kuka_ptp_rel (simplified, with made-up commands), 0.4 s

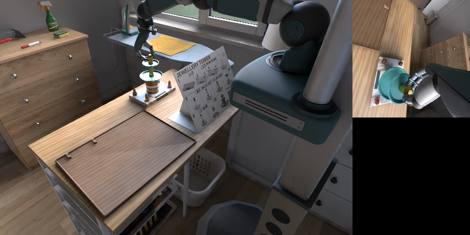R joints 2 78 35 52 -59, 771 -44 1056, -10 -52 -85, 57 67 -48, 20, tips 14 29 124, 24 64 125, 6 64 125. Torso joints 876. Base. Camera -139 668 1534, 56 -56 -61, -71 -71 0

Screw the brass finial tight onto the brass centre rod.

PTP_REL {A1 2.51, A2 -3.72, A3 8.38, A4 -9.22, A5 47.50}
GRIP(3.7)
